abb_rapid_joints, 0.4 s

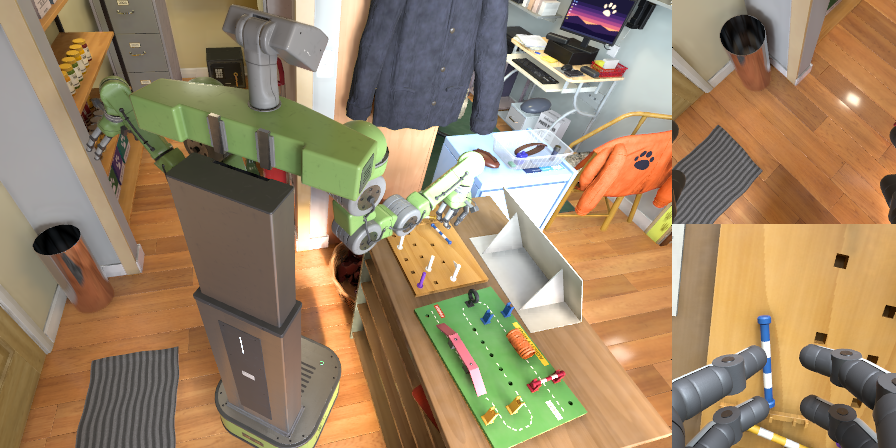R joints 28 10 56 43 125 141 -47, 516 -433 127, -1 0 -100, -80 60 1, 20, tips 18 -18 146, 18 18 146, -18 18 146, -18 -18 146. L joints 84 -14 85 68 129 139 -146, 139 678 314, 8 49 -87, 99 -17 0, 126, tips 18 74 147, 18 -74 147, -18 -74 147, -18 74 147. Torso joints 749. Base. Camera -605 -420 1093, 67 25 -70, 41 -91 6
T_ROB_R: MoveAbsJ [28.3,9.8,56.0,43.3,124.6,141.5,-46.5], vmax, fine, tool0;
T_ROB_R: g_MoveTo 19.5;
T_ROB_R: Set_thumb [18.4,-17.8,146.3];
T_ROB_R: Set_index [18.4,17.7,146.3];
T_ROB_R: Set_middle [-18.4,18.1,146.4];
T_ROB_R: Set_ring [-18.4,-18.0,146.4];
T_ROB_L: MoveAbsJ [84.2,-14.3,84.6,67.8,128.9,139.1,-146.2], vmax, fine, tool0;
T_ROB_L: g_MoveTo 126.1;
T_ROB_L: Set_thumb [18.4,74.0,146.6];
T_ROB_L: Set_index [18.4,-74.1,146.5];
T_ROB_L: Set_middle [-18.4,-74.1,146.5];
T_ROB_L: Set_ring [-18.4,74.1,146.5];
Set_torso [748.7];
Set_base [0.0,0.0,0.0];

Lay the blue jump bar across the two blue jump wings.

T_ROB_R: MoveAbsJ [25.5,18.1,37.9,44.6,135.8,125.1,-33.2], vmax, fine, tool0;
T_ROB_R: g_MoveTo 20.0;
T_ROB_R: Set_thumb [18.4,-18.0,146.4];
T_ROB_R: Set_index [18.4,18.0,146.4];
T_ROB_R: Set_middle [-18.4,18.1,146.1];
T_ROB_R: Set_ring [-18.4,-18.0,146.1];
T_ROB_L: MoveAbsJ [84.4,-14.3,84.6,67.9,129.0,139.1,-146.3], vmax, fine, tool0;
